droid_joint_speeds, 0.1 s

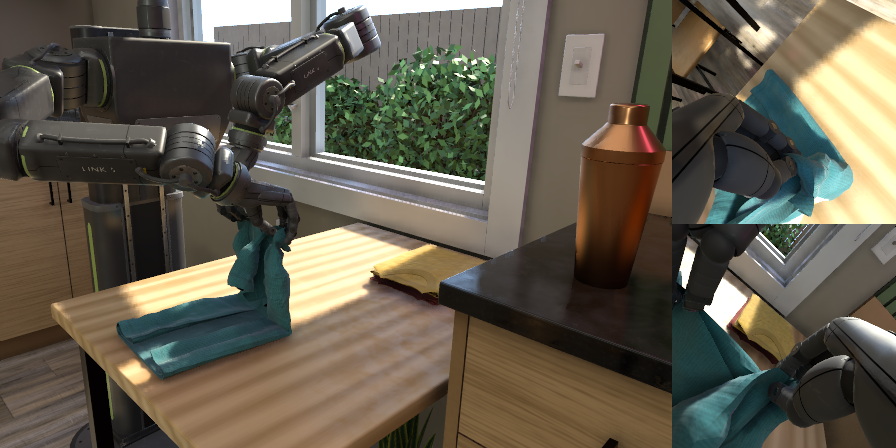R joints 72 47 -82 99 113 -43 -47, 504 -62 163, 4 29 -96, 14 94 30, 0, tips 16 41 100, 18 51 106, 4 47 105, -11 42 102, -23 42 92. L joints 110 14 -114 109 107 -49 -11, 380 -43 172, 3 33 -94, 13 93 33, 0, tips 16 -42 101, 20 -49 106, 6 -46 105, -11 -40 102, -23 -41 92. Torso joints 702. Base. Camera 1117 -579 421, -66 70 -28, 72 69 2

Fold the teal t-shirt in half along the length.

[-0.05, 0.04, 0.04, 0.05, 0.02, 0.06, -0.07, 1.00, 0.000, 0.000, 0.000, 0.000, 0.000, 0.000, 0.000, 0.000, 0.000, 0.000, 0.000, 0.000, 0.000, 0.000, 0.000, 0.03, -0.03, -0.03, 0.02, -0.08, 0.02, 0.07, 1.00, 0.000, 0.000, 0.000, 0.000, 0.000, 0.000, 0.000, 0.000, 0.000, 0.000, 0.000, 0.000, 0.000, 0.000, 0.000, 0.000, 0.000, 0.000, 0.00]
